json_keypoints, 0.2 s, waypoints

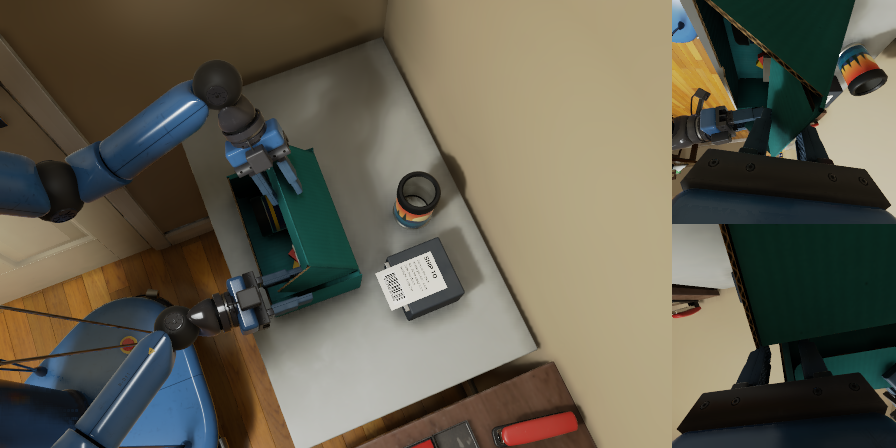R 550 -27 143, 99 -1 -12, 1 100 1, 40. L 580 122 223, 21 -59 -78, 97 0 26, 36. Base. Camera 506 -292 1301, 12 29 -95, 93 -37 0
{"right": {"points": [431.0, -25.8, 157.7, 549.6, -57.3, 142.6, 550.5, 2.5, 143.2]}, "left": {"points": [555.2, 192.3, 317.0, 607.2, 121.7, 230.5, 553.5, 121.7, 216.0]}, "base": [0.0, 0.0, 0.000]}

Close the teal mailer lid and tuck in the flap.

{"right": {"points": [386.7, -35.6, 176.7, 503.6, -66.7, 150.9, 504.6, -6.8, 152.8]}, "left": {"points": [555.4, 191.3, 314.8, 607.3, 120.6, 228.4, 554.3, 120.9, 213.8]}, "base": [-0.4, -0.4, 0.000]}
